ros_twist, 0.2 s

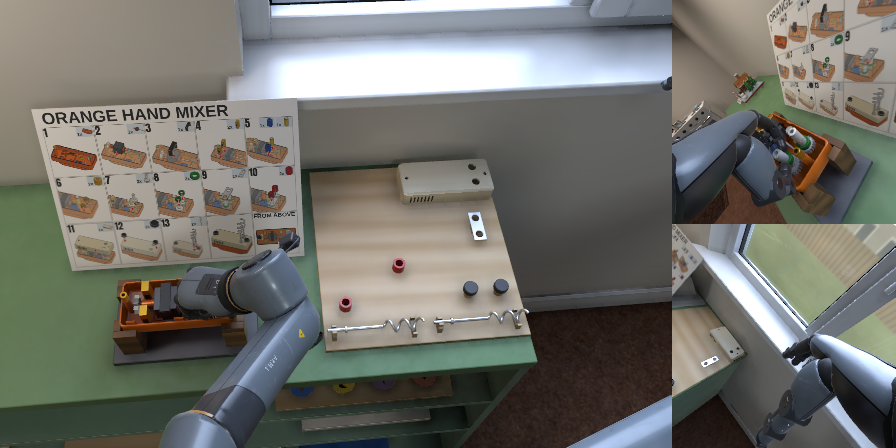R 421 -331 405, 0 0 -100, 100 0 0, 96, tips 17 -13 122, 29 106 123, 6 107 125, -18 107 121. L 545 364 114, 4 5 -100, -66 -75 -6, 6, tips 18 -31 108, 25 -62 109, 6 -45 67, -13 -42 60. Camera 104 381 1011, 48 -24 -84, -41 -91 4

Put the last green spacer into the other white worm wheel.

right_twist: {linear: {x: 0.000, y: 0.000, z: 0.000}, angular: {x: 0.00, y: 0.00, z: 0.00}}
right_gripper: {position: 0.096}
right_thumb: {thumb_x: 0.000, thumb_y: 0.000, thumb_z: 0.000}
right_index: {index_x: 0.000, index_y: 0.000, index_z: 0.000}
right_middle: {middle_x: 0.000, middle_y: 0.000, middle_z: 0.000}
right_ring: {ring_x: 0.000, ring_y: 0.000, ring_z: 0.000}
left_twist: {linear: {x: 0.001, y: 0.000, z: -0.022}, angular: {x: 0.00, y: 0.00, z: 0.00}}
left_gripper: {position: 0.002}
left_thumb: {thumb_x: -0.003, thumb_y: 0.005, thumb_z: 0.000}
left_index: {index_x: 0.000, index_y: 0.000, index_z: 0.000}
left_middle: {middle_x: 0.000, middle_y: 0.000, middle_z: 0.000}
left_ring: {ring_x: 0.000, ring_y: 0.000, ring_z: 0.000}
